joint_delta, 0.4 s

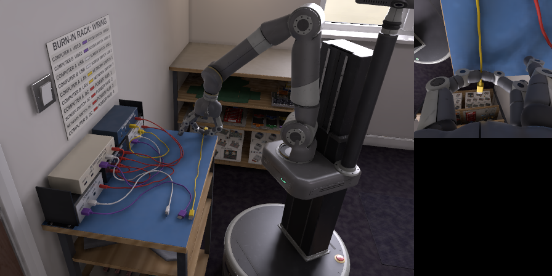R joints 48 1 -1 132 -8 45 -31, 329 -291 13, 12 -8 -99, 84 -53 14, 0, tips 0 -15 157, 30 94 176, 0 5 160, -30 100 175. Torso joints 534. Base. Camera 811 855 756, -34 -78 -52, -92 38 3

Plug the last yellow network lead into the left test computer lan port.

R497498502502499499506500t500504499i500500501m500493496r500500500 B500500500
